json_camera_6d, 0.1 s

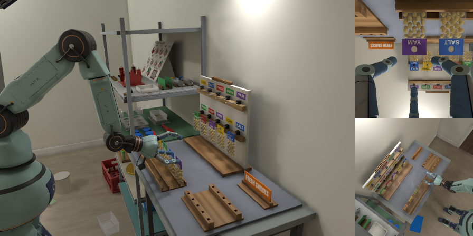R -12 136 1095, 88 22 43, -16 -71 69, 89, tips 0 -49 147, 42 25 147, -51 30 147. Base. Camera 636, -4 -95 -31
{"arm": {"position": [-0.012, 0.136, 1.095], "rotation": [-0.457, 0.669, 0.586, -0.157, -0.709, 0.687], "gripper": 0.089, "thumb": [0.000, -0.049, 0.147], "index": [0.042, 0.025, 0.147], "middle": [-0.051, 0.030, 0.147]}, "base": [0.000, 0.000, 0.000]}

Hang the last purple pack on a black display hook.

{"arm": {"position": [-0.006, 0.150, 1.102], "rotation": [-0.454, 0.667, 0.590, -0.149, -0.710, 0.688], "gripper": 0.089, "thumb": [0.000, -0.049, 0.147], "index": [0.043, 0.025, 0.147], "middle": [-0.051, 0.030, 0.147]}, "base": [0.000, 0.000, 0.000]}
